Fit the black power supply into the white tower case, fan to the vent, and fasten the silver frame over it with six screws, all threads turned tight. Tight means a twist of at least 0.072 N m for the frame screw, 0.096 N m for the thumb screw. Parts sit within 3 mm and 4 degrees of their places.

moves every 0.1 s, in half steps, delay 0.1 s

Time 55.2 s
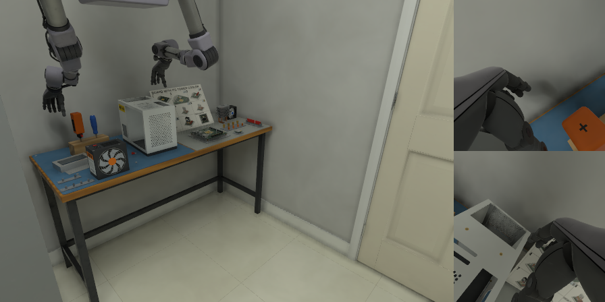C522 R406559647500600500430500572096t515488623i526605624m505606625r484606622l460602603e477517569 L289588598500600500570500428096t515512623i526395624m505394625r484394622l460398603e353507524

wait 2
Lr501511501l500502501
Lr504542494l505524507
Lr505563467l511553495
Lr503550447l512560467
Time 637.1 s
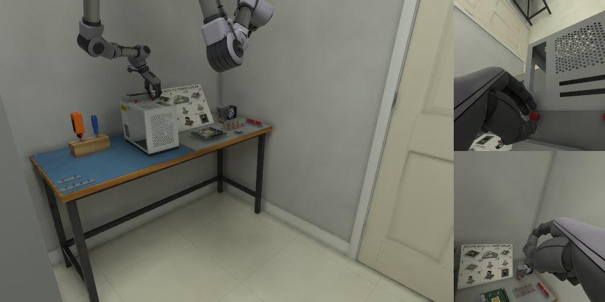C522 R508501581457579543502453588000t533578595i526610621m505540564r489538558l473536555e499508472 L394578647489598513405485528025t514475625i522434625m505436625r489460566l473463559e353505578

Lt504500500i500501500
L500500500500500500500t500494499i500501500
L500500500
hold
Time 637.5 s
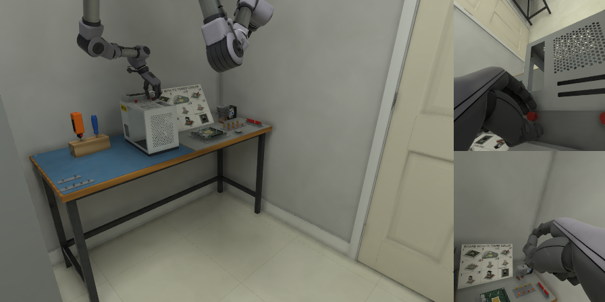C522 R508501581457579543502453588000t533578595i526610621m505540564r489538558l473536555e499508472 L394578647489598513405485528022t515472624i522435625m505436625r489460566l473463559e353505578

hold
Lt500499500
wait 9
L500498500t500501500i500499500m500498500
L500490500t500504500i500496500m500495500
L500476500t500508500i501492500m500492500
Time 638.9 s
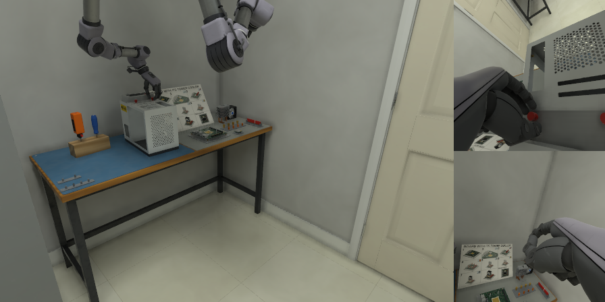C522 R508501581457579543502453588000t533578595i526610621m505540564r489538558l473536555e499508472 L394577647489598513405485528025t515473624i522433625m505433625r489460566l473463559e352505578

L500460500t500510500i501490500m500490500
L498448501t500511500i501489500m500489500
L487448499502496499500t500511500i501489500m500489500
L471458499501490498500t500511500i501489500m500489500
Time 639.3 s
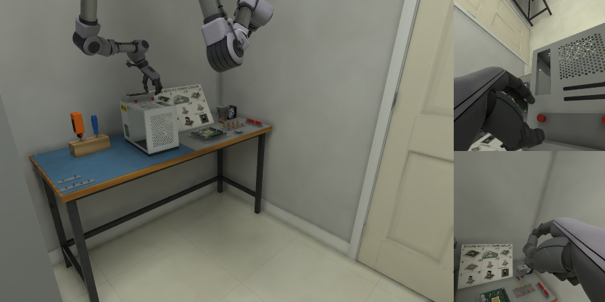C522 R508501581457579543502453588000t533578595i526610621m505540564r489538558l473536555e499508472 L393567647489598514405485526052t515487624i524419625m505419625r489460566l473463559e346502578

L444472498503484497500t500511500i501489500m500489500
L419484499507480494500t500508500
L396494497509474494500t500505500
L384500498511472493500
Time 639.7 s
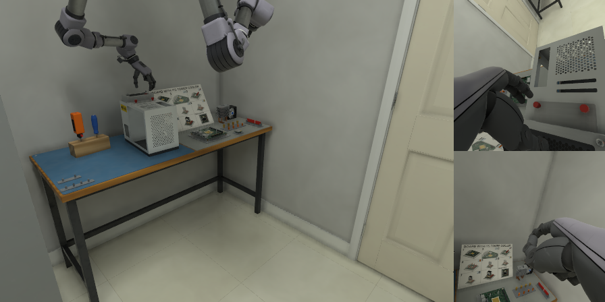C522 R508501581457579543502453588000t533578595i526610621m505540564r489538558l473536555e499508472 L378564647489598517402487512070t515496624i524410625m505410625r489460566l473463559e325490576

L380504499511470493500
L377508497511470493500
L379512497511468493500
L384516498511470493500
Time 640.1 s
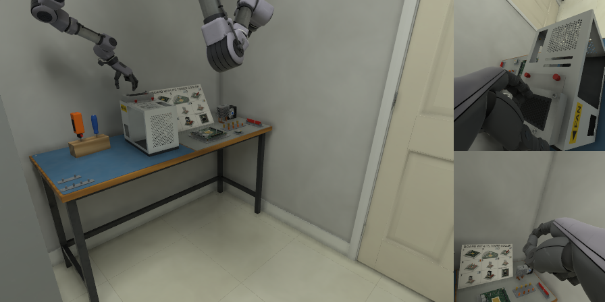C522 R508501581457579543502453588000t533578595i526610621m505540564r489538558l473536555e499508472 L350566646490597522401493487072t515497624i524410625m505410625r489460566l473463559e308466578

L386524499511470495500
L392528500509472495500
L408534497509476495500
L419538499507478496500
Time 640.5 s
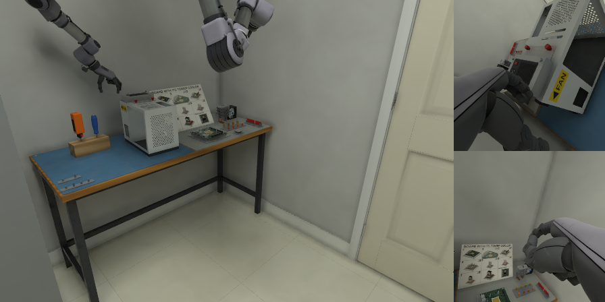C522 R508501581457579543502453588000t533578595i526610621m505540564r489538558l473536555e499508472 L331571646488596527404497471072t515497624i524410625m505410625r489460566l473463559e305459580

L443540496505482495500
L468536498503488497500
L487524499504492499500
hold
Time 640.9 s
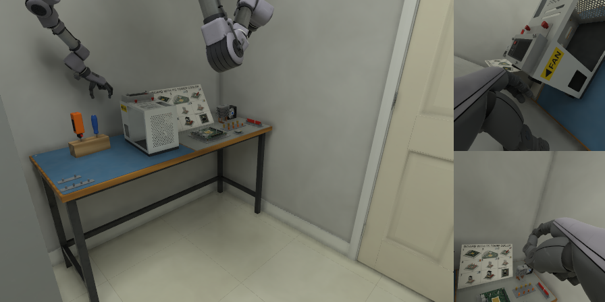C522 R508501581457579543502453588000t533578595i526610621m505540564r489538558l473536555e499508472 L323578646488595529408500461072t515497624i524410625m505410625r489460566l473463559e308467576

L498502501500500500500
hold
hold
hold
B502497506
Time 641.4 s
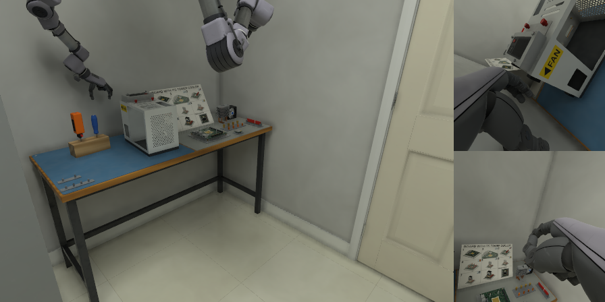C522 R508501581457579543502453588000t533578595i526610621m505540564r489538558l473536555e499508472 L323578646488595528408500461072t515497624i524410625m505410625r489460566l473463559e308467576

B506491518
B512483535
B517477550
B522472562
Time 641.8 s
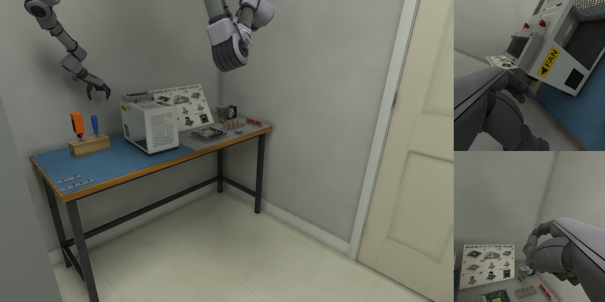C522 R509501589453579539494453588000t533578595i526610621m505540564r489538558l473536555e509508479 L318578637486595527412500453072t515497624i524410625m505410625r489460566l473463559e310467566

B525468570
L502500501 B526466573
B525467571
B523470565
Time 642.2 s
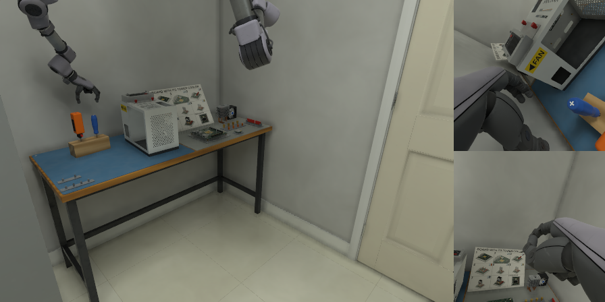C522 R509501605447579530479453586000t533578595i526610621m505540564r489538558l473536555e531508500 L313578618481595524421500438072t515497624i524410625m505410625r489460566l473463559e318467545

B520474558
B515481543
B509488527
B503495511
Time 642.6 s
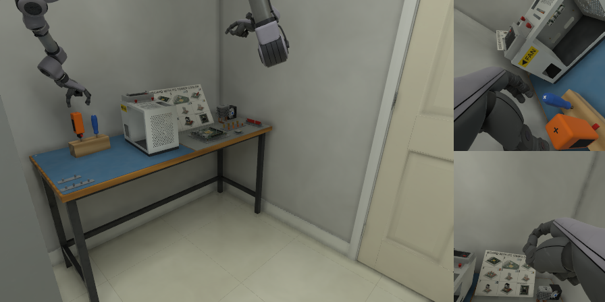C522 R506501619443579521465453581000t533578595i526610621m505540564r489538558l473536555e543508516 L311578601478595521432500426072t515497624i524410625m505410625r489460566l473463559e326467531

hold
hold
hold
hold
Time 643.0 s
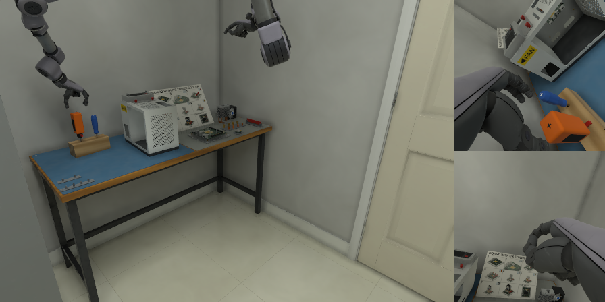C522 R506501619443579521465453581000t533578595i526610621m505540564r489538558l473536555e543508516 L310578600477595521432500426072t515497624i524410625m505410625r489460566l473463559e326467531

L498500499
L491504496500498500500
L483510492500496500500
L486518493
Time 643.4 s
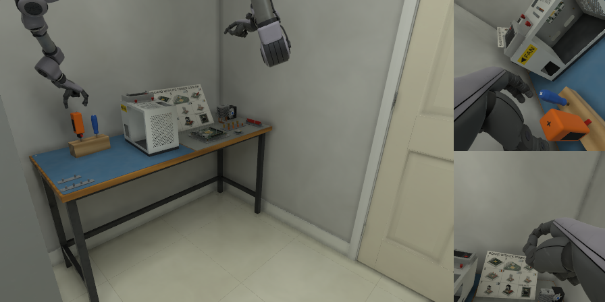C522 R506501619443579521465453581000t533578595i526610621m505540564r489538558l473536555e543508516 L309579600477595521433500425072t515497624i524410625m505410625r489460566l473463559e326468531

L493522498
L500518500
L502512499
L499506498
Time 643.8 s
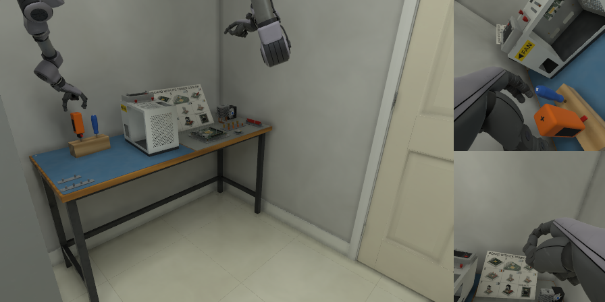C522 R506501619443579521465453581000t533578595i526610621m505540564r489538558l473536555e543508516 L308583599477595521434500425072t515497624i524410625m505410625r489460566l473463559e329473531

hold
hold
hold
L500514500
L498530501
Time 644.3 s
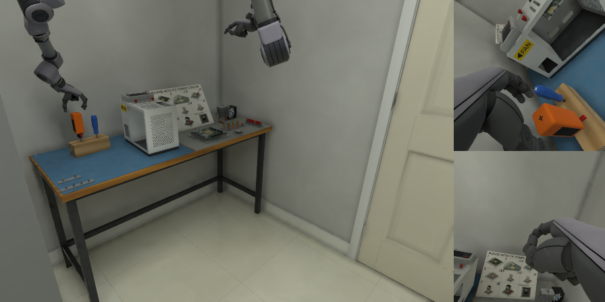C522 R506501619443579521465453581000t533578595i526610621m505540564r489538558l473536555e543508516 L308585599477595521434500425072t515497624i524410625m505410625r489460566l473463559e330474532

L501544502
L501548502
L500546500
L500540500
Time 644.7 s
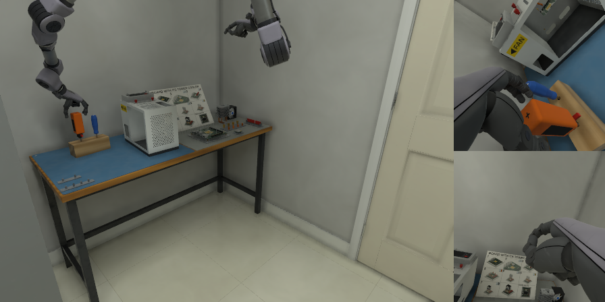C522 R506501619443579521465453581000t533578595i526610621m505540564r489538558l473536555e543508516 L308594599477595521434500425072t515497624i524410625m505410625r489460566l473463559e337484537

L500522500
hold
hold
hold
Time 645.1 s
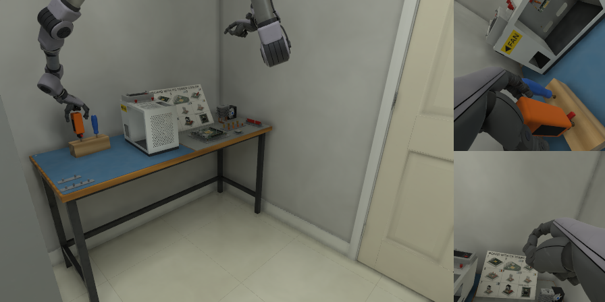C522 R506501619443579521465453581000t533578595i526610621m505540564r489538558l473536555e543508516 L308596599477595521434500425072t515497624i524410625m505410625r489460566l473463559e339487540

Lt500498500i500502500m500502500
Lt500495500i499506500m500505500
Lt500495500
Lt500495500i499506500m500505500
Lt500496500i499505500m500505500
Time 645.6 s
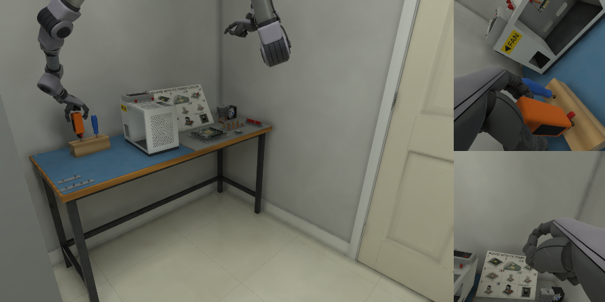C522 R506501619443579521465453581000t533578595i526610621m505540564r489538558l473536555e543508516 L308596599477595521434500425059t515491624i524417625m505416625r489460566l473463559e339486540

Lt500496500i500505500m500505500
Lt500496500i500505500m500505500
Lt500496500i500505500m500504500
Lt500496500i500505500m500505500
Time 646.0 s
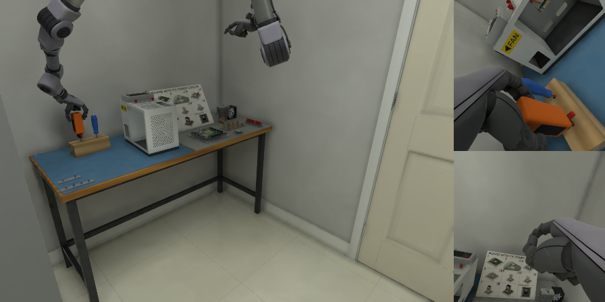C522 R506501619443579521465453581000t533578595i526610621m505540564r489538558l473536555e543508516 L308596599477595521434500425050t515487624i523423625m505421625r489460566l473463559e339486540

Lt500496500i500505500m500504500
Lt500496500i500505500m500504500
Lt500496500i500505500m500504500
Lt500496500i500505500m500504500
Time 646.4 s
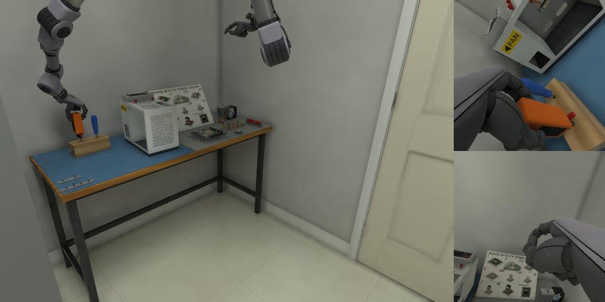C522 R506501619443579521465453581000t533578595i526610621m505540564r489538558l473536555e543508516 L308596599477595521434500425040t515483625i523428625m505427625r489460566l473463559e339486540

Lt500501500i500499500m500504500
Lm500504501
Lt500491499i500505499m500502500
Lt502472494i499514497m500510497r500500498l500499498
Lt504457485i498521494m500517492r500500497l500500497
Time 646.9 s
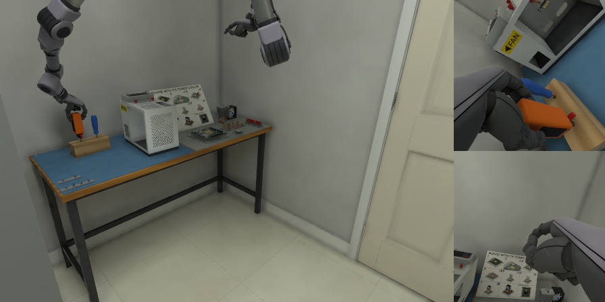C522 R506501619443579521465453581000t533578595i526610621m505540564r489538558l473536555e543508516 L308596599477595521434500425037t515482624i523429625m505429626r489460565l473463559e339486540

Lt505454481i498524492m500521490
Lt505454481i498526492m500523490r500500497l500500498
Lr500500497l500500498
Lt506455481l500500498
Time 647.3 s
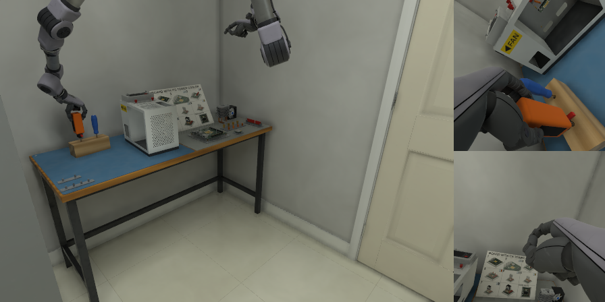C522 R506501619443579521465453581000t533578595i526610621m505540564r489538558l473536555e543508516 L308596599477595521434500425035t514480624i523430625m505429625r489460562l473462556e339486540

Lr500500497l500500498
hold
Lr500499497l500499498
hold
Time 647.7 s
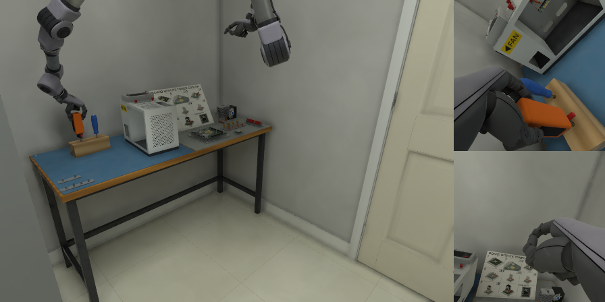C522 R506501619443579521465453581000t533578595i526610621m505540564r489538558l473536555e543508516 L308596599477595520434500425035t514480624i523430626m505430625r488459558l473462553e339486540

L498502501
Lr500499499l500499499
hold
hold
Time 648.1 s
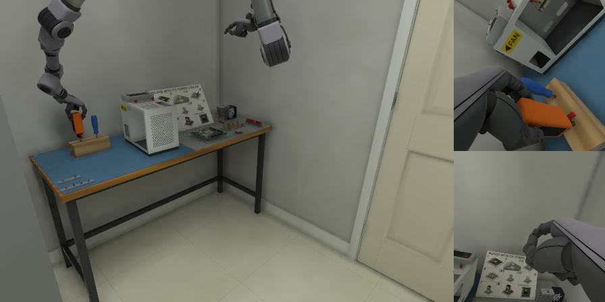C522 R506501619443579521465453581000t533578595i526610621m505540564r489538558l473536555e543508516 L308596599477595521434500425035t514480624i523430626m505430625r488458556l472461552e339487541

L499490498r500499499l500499499
L499476498
L496454501
L497436503
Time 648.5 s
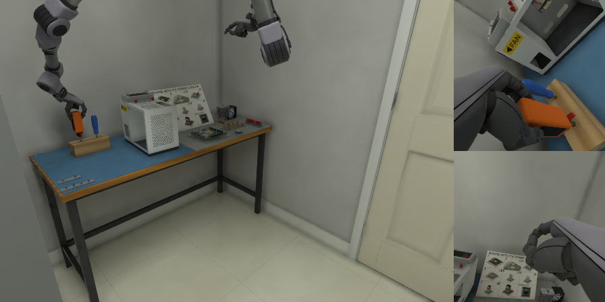C522 R506501619443579521465453581000t533578595i526610621m505540564r489538558l473536555e543508516 L308592599477595520434500425035t514480625i523430626m505430625r488457556l472460551e335482536

L494416508
L493406520500504500500
L490414556500510500500
L493432589500518500500
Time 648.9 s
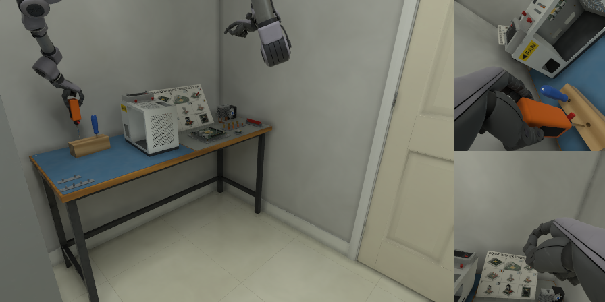C522 R506501619443579521465453581000t533578595i526610621m505540564r489538558l473536555e543508516 L306574604477595521432500427035t514480625i523430626m505430625r488457556l472460551e325465534

L509438605500520500500
L526436605500522500500
L542436596500522500500
L551438592502522499500t507455481i498526491
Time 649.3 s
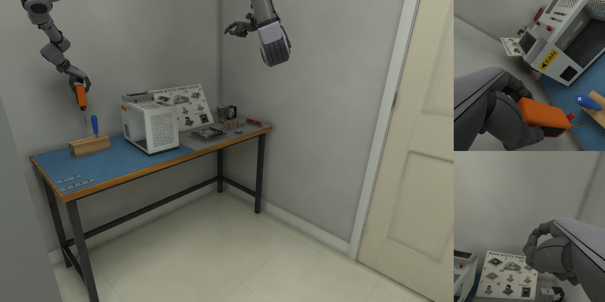C522 R506501619443579521465453581000t533578595i526610621m505540564r489538558l473536555e543508516 L311562625481595524421500438035t514480625i523430626m505430625r488457556l472460551e325466542

L560436594502522499500
L563438589502522499500
L570438583501522502500
L571438580501522502500
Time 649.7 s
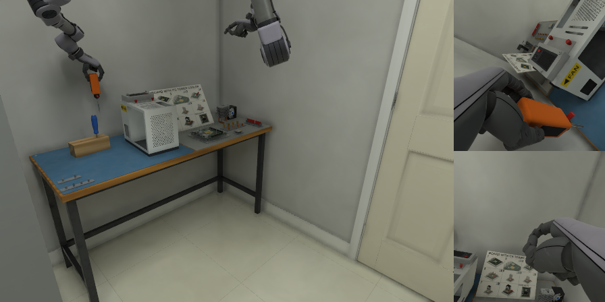C522 R506501619443579521465453581000t533578595i526610621m505540564r489538558l473536555e543508516 L324549644485595527412500452035t515480625i523430626m505430625r488457556l472460551e328470550

L577438579502524499500
L580440576502524499500
L585442572500524500500
L587442570500522500500
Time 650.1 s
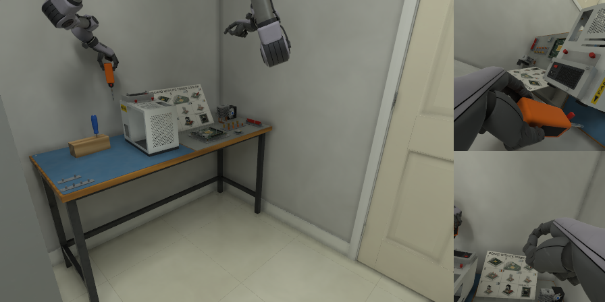C522 R506501619443579521465453581000t533578595i526610621m505540564r489538558l473536555e543508516 L342535661490595529405500469035t516480625i523430626m505430625r488457556l472460551e337479562

L589444563500522500500
L596444559500522500500
L604450549500522500500
L605456536500522500500
